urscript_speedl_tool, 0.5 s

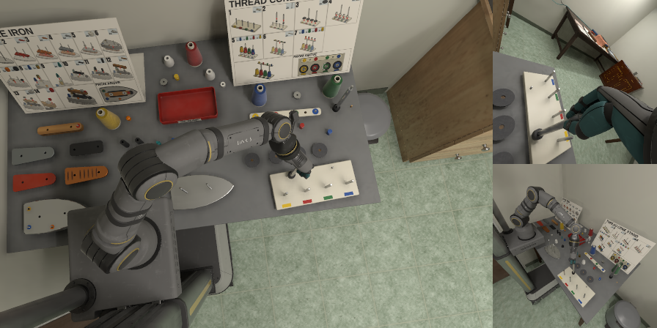R 153 923 177, 0 100 1, 74 1 -67, 4, tips 13 31 104, 18 46 104, 2 48 104. Base. Camera 1095, 0 98 20, 100 0 0

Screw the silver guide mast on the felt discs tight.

speedl(in_tool([-0.001, 0.000, 0.001, 0.00, -0.01, 1.37]), a=5)
rq_move(255)
set_thumb([-0.003, -0.024, 0.008])
set_index([0.002, 0.014, 0.007])
set_middle([-0.002, 0.009, 0.005])
set_base([0.000, 0.000, 0.000])
